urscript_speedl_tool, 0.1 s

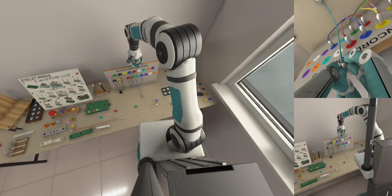R -86 558 609, -1 100 3, -26 -3 96, 24, tips 0 28 100, 16 -5 146, 10 12 146, -11 11 146, -15 -5 146. Base. Camera 837, 0 88 48, 100 0 0

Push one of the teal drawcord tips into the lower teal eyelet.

speedl(in_tool([0.000, 0.000, 0.000, 0.00, 0.00, 0.00]), a=5)
rq_move(241)
set_thumb([0.000, 0.000, 0.000])
set_index([0.000, 0.000, 0.000])
set_middle([0.000, 0.000, 0.000])
set_ring([0.000, 0.000, 0.000])
set_little([0.000, 0.000, 0.000])
set_base([0.000, 0.000, 0.00])
